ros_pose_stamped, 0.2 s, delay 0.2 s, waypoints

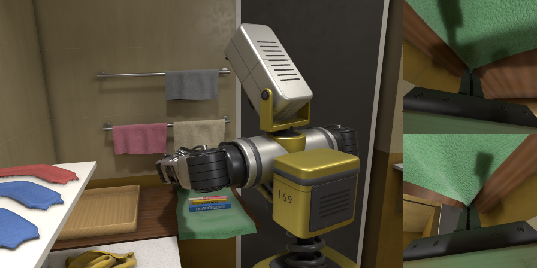R 604 -158 21, 30 -28 -91, 85 52 12, 3. L 676 90 22, 46 7 -88, -39 91 -14, 3. Base. Camera -528 501 571, 89 -41 -23, -42 -91 -3
right_pose: {position: {x: 0.6045, y: -0.1581, z: 0.0209}, orientation: {x: 0.487, y: 0.847, z: -0.049, w: 0.206}}
right_gripper: {position: 0.0032}
left_pose: {position: {x: 0.6765, y: 0.0898, z: 0.0222}, orientation: {x: -0.213, y: 0.947, z: -0.018, w: 0.240}}
left_gripper: {position: 0.0028}
base: {forward: 0.0000, left: 0.0000, turn_left: 0.000}

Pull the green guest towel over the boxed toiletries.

right_pose: {position: {x: 0.6247, y: -0.1622, z: 0.0213}, orientation: {x: 0.483, y: 0.848, z: -0.039, w: 0.215}}
right_gripper: {position: 0.0030}
left_pose: {position: {x: 0.6977, y: 0.0855, z: 0.0220}, orientation: {x: -0.209, y: 0.943, z: -0.034, w: 0.255}}
left_gripper: {position: 0.0030}
base: {forward: 0.0004, left: 0.0000, turn_left: 0.000}
